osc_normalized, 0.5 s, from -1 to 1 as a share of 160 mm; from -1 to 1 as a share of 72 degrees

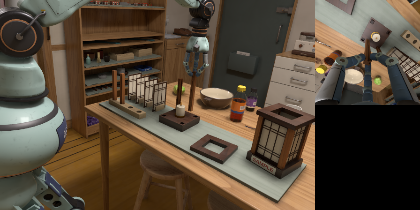R 586 182 240, 0 -1 -100, -55 84 -1, 16, tips 0 -15 146, 14 7 147, -14 10 148. Base. Camera 156 -765 510, 26 89 -38, 96 -26 6

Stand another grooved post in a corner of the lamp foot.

[0.005, 0.001, -0.052, 0.000, 0.000, 0.000, 0.99, 0.000, 0.000, 0.000, 0.000, 0.000, 0.000, 0.000, 0.000, 0.000, 0.000, 0.000, 0.000]
